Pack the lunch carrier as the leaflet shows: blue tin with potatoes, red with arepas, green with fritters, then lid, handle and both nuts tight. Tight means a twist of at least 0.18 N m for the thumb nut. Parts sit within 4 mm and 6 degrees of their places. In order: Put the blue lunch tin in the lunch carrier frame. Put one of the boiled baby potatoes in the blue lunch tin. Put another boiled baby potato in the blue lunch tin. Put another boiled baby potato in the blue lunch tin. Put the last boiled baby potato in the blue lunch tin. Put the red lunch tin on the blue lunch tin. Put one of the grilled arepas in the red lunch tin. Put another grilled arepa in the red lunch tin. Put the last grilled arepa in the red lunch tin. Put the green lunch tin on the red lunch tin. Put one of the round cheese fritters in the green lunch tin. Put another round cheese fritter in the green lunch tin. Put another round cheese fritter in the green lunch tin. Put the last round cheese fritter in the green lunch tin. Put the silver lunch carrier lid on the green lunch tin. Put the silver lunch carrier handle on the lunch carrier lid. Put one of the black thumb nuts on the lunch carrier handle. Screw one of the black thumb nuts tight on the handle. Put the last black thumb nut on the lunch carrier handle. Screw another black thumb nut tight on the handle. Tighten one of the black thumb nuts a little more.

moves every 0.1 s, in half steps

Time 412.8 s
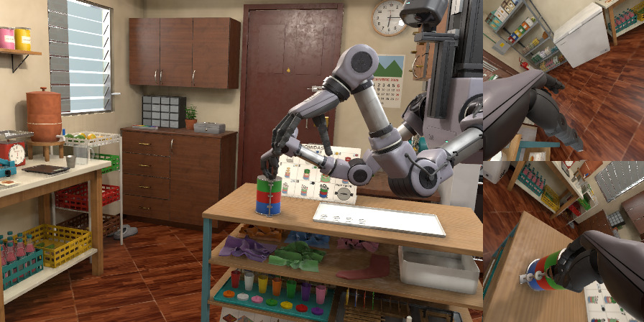C510 R539603710517597519427500568018t515530624i522563625m505563625r488542556l472539551e622588670 L542542493500600500600500502096t515512623i526395624m505394625r484394622l460398603e611558506

Rt503521493i499491497
Rt502515495i500494498m500493497
Rt500505499i500498499m500497499
R501500503501496498500t499500500i500501500m500501500
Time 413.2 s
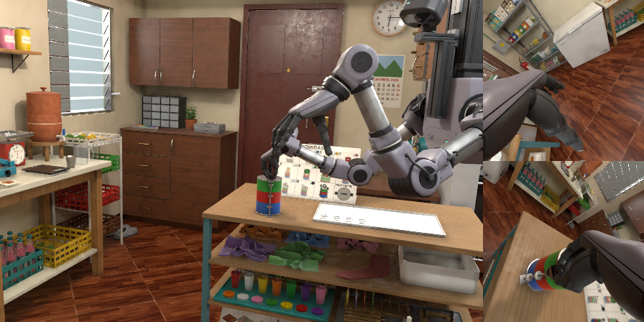C510 R539603710517597519427500568019t515529624i522563625m505564625r488543556l472540551e622588670 L542542493500600500600500502096t515512623i526395624m505394625r484394622l460398603e611558506

Rt500499500
R502500501498488499500i500501500m500501500
R503500499498450499500i500501500m500501500
R507502497499408497500t499498500i500503500m500503500
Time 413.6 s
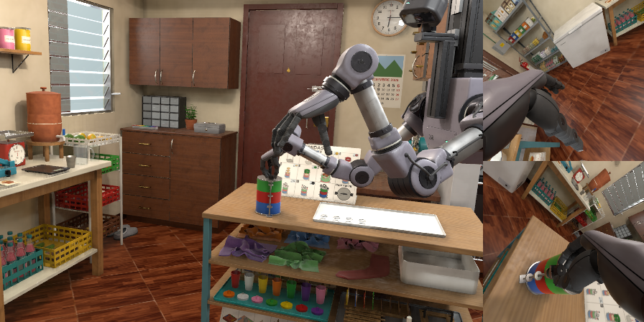C510 R539603710512597522413500549023t515527624i522565625m505565625r488543556l472540551e625590673 L542542493500600500600500502096t515512623i526395624m505394625r484394622l460398603e611558506

R508500498501386498500t499496500i500505500m500505500r500499503l500499503
R507500500500378500500r500497506l501498505
R507500500497378501500t500498500r500498508l501498506
R508500503497378501500
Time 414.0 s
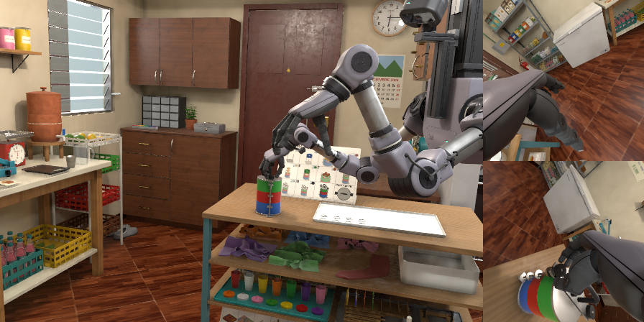C510 R540603710492596525406501465031t515524624i522569625m505570625r489540563l473538557e637590693 L542542493500600500600500502096t515512623i526395624m505394625r484394622l460398603e611558506

R507498505497378501500r500500504l500500503
R504498505497380501500l500500502
R501498506496382499500
R502498508496388499500r500500501
